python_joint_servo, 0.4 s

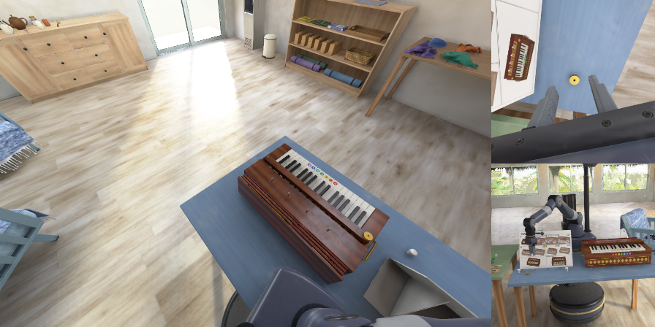R joints 47 63 42 0 76 25, 491 -457 166, 0 1 -100, 95 30 0, 46. Torso joints 495. Base. Camera 1 198 775, 50 38 -78, 61 -79 0
arm.servo_j([0.817, 1.098, 0.726, 0.005, 1.324, 0.444])
arm.gripper.move(0.046)
torso.move(0.495)
base.move(0.000, 0.000, 0.000)

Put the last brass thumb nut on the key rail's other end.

arm.servo_j([0.853, 1.343, 0.455, 0.004, 1.343, 0.205])
